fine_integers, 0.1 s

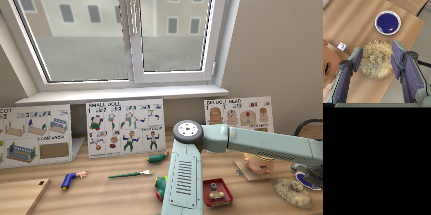R 720 -369 117, 49 -29 -82, -51 -86 0, 52. Base. Head 20 28. Camera 242 31 575, 83 30 -47, 34 -94 0
72011,-36888,11680,27502,-7585,8668,5218,0,0,0,3507,4886

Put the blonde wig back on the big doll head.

72015,-36833,10509,27508,-7597,8676,5219,-7,-8,-1,3489,4884
